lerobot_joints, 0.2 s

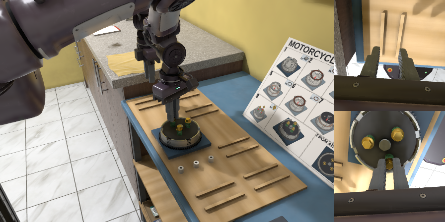R joints 106 1 -125 88 -55 17 -113, 467 15 92, 0 0 -100, -94 -34 0, 11. L joints 108 46 -123 102 -68 8 -36, 480 242 121, 0 0 -100, 0 -100 0, 30. Torso joints 771. Base. Camera 178 -635 580, 32 77 -55, 91 -40 -4
{"right_j1.pos": 106.1, "right_j2.pos": 1.3, "right_j3.pos": -125.3, "right_j4.pos": 88.3, "right_j5.pos": -55.5, "right_j6.pos": 16.7, "right_j7.pos": -112.6, "right_grip.pos": 10, "left_j1.pos": 108.1, "left_j2.pos": 45.9, "left_j3.pos": -123.3, "left_j4.pos": 101.9, "left_j5.pos": -67.7, "left_j6.pos": 8.2, "left_j7.pos": -36.2, "left_grip.pos": 27, "t1.pos": 770.6, "forward.pos": 0.0, "left.pos": 0.0, "turn_left.pos": 0.0}

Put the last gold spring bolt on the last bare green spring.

{"right_j1.pos": 102.0, "right_j2.pos": 3.4, "right_j3.pos": -120.3, "right_j4.pos": 86.8, "right_j5.pos": -61.2, "right_j6.pos": 13.3, "right_j7.pos": -87.6, "right_grip.pos": 0, "left_j1.pos": 108.1, "left_j2.pos": 45.9, "left_j3.pos": -123.3, "left_j4.pos": 101.9, "left_j5.pos": -67.7, "left_j6.pos": 8.2, "left_j7.pos": -36.2, "left_grip.pos": 27, "t1.pos": 770.6, "forward.pos": -0.1, "left.pos": 0.0, "turn_left.pos": 0.0}
